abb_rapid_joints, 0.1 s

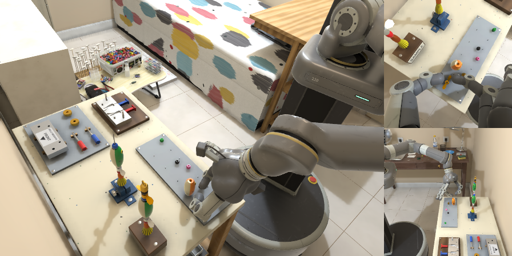R joints -58 95 -85 115 65 71 91, 571 -134 68, 10 -48 -87, -97 -26 3, 15, tips 0 -20 158, 30 124 157, 0 18 160, -30 125 157. Torso joints 762. Base. Camera 888 0 623, -62 -34 -71, -56 82 9
MoveAbsJ [-58.2,95.1,-85.1,114.9,65.5,71.2,91.2], vmax, fine, tool0;
g_MoveTo 14.9;
Set_thumb [0.0,-20.3,157.8];
Set_index [30.3,124.3,157.0];
Set_middle [0.0,17.9,160.2];
Set_ring [-30.3,125.0,156.6];
Set_torso [761.6];
Set_base [0.0,0.0,0.0];

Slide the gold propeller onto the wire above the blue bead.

MoveAbsJ [-60.3,97.2,-82.9,114.8,66.6,70.9,94.1], vmax, fine, tool0;
g_MoveTo 15.3;
Set_thumb [0.0,-20.9,157.7];
Set_index [30.3,124.2,157.2];
Set_middle [0.0,18.2,160.3];
Set_ring [-30.3,124.8,156.8];
